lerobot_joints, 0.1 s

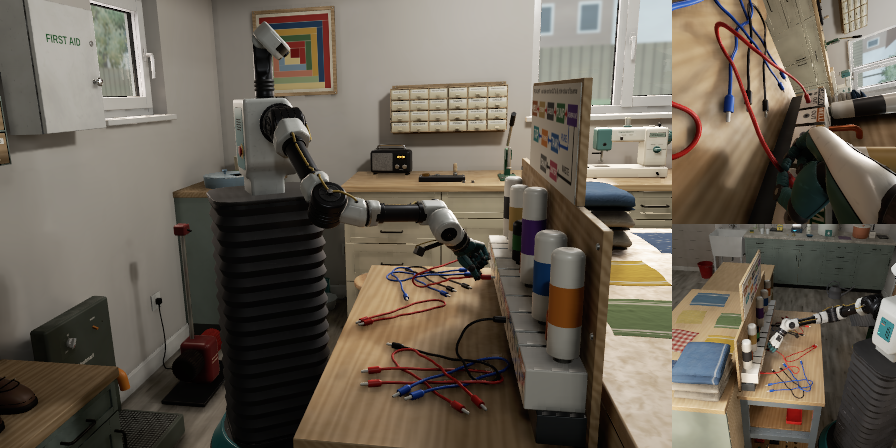R joints 1 52 81 78 -44 -82, 468 -534 74, 42 -32 -85, 61 79 0, 0, tips 18 37 107, 19 50 108, 7 46 62, -10 44 55, -22 42 50. Torso joints 425. Base. Camera -403 -1839 593, 31 92 -22, 94 -33 -4
{"j1.pos": 1.5, "j2.pos": 52.2, "j3.pos": 81.5, "j4.pos": 77.5, "j5.pos": -44.3, "j6.pos": -81.9, "grip.pos": 0, "thumb_x.pos": 18.4, "thumb_y.pos": 37.0, "thumb_z.pos": 106.7, "index_x.pos": 19.3, "index_y.pos": 50.1, "index_z.pos": 107.7, "middle_x.pos": 6.8, "middle_y.pos": 45.6, "middle_z.pos": 61.9, "ring_x.pos": -10.0, "ring_y.pos": 43.7, "ring_z.pos": 55.4, "little_x.pos": -22.0, "little_y.pos": 41.8, "little_z.pos": 50.3, "t1.pos": 425.0, "forward.pos": 0.0, "left.pos": 0.0, "turn_left.pos": 0.0}

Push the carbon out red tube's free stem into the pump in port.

{"j1.pos": 1.8, "j2.pos": 51.5, "j3.pos": 81.1, "j4.pos": 76.4, "j5.pos": -42.2, "j6.pos": -83.5, "grip.pos": 0, "thumb_x.pos": 20.4, "thumb_y.pos": 55.6, "thumb_z.pos": 94.7, "index_x.pos": 23.3, "index_y.pos": 33.6, "index_z.pos": 94.7, "middle_x.pos": 6.8, "middle_y.pos": 45.6, "middle_z.pos": 62.1, "ring_x.pos": -10.9, "ring_y.pos": 43.7, "ring_z.pos": 54.7, "little_x.pos": -22.3, "little_y.pos": 41.7, "little_z.pos": 50.5, "t1.pos": 425.0, "forward.pos": 0.0, "left.pos": 0.0, "turn_left.pos": 0.0}
